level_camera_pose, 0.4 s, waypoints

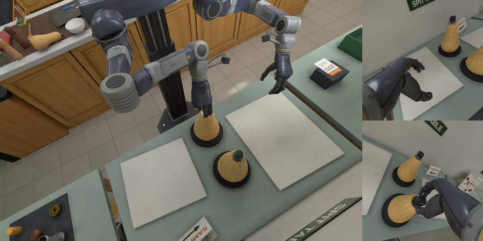R 20 621 394, 0 100 0, 8 0 -100, 33, tips 15 23 125, 24 71 126, 6 71 125, -10 43 56, -22 42 51. L 305 649 514, -34 93 -10, -29 0 96, 70, tips 15 -5 124, 24 -89 125, 6 -89 125, -10 -40 66, -21 -39 60. Base. Camera 866, -12 87 48, 99 14 0
R505655348500600500508500400033t500500500i500500500m500500500r500500500l500500500 L576662379466593490471500596070t500500500i500500500m500500500r500500500l500500500 B500500500

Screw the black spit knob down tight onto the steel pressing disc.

R505655348499600500518500402035t500498500i500501500r500498508l500498505 L576662378466593490471500596070i500501500l500499500
